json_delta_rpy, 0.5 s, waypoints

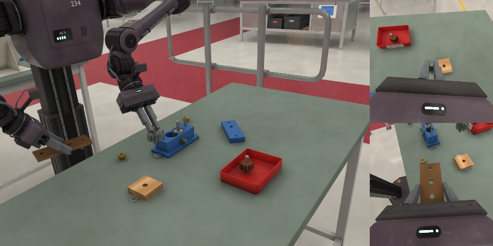R 411 -232 138, 11 67 -73, 99 -16 0, 58. L 566 -31 162, 70 -10 -71, -14 -99 0, 11. Base. Camera 1230 -542 552, -66 63 -42, 71 70 -6

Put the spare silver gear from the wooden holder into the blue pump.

{"right": {"position": {"x": -0.2, "y": -0.3, "z": 1.5}, "rotation": {"roll": 0.1, "pitch": -0.1, "yaw": 0.0}, "grip": 0.43}, "left": {"position": {"x": -79.6, "y": 138.3, "z": -16.5}, "rotation": {"roll": -0.2, "pitch": -0.4, "yaw": 13.6}, "grip": 0.00}, "base": {"forward": 0.1, "left": 0.1, "turn_left": 0.0}}
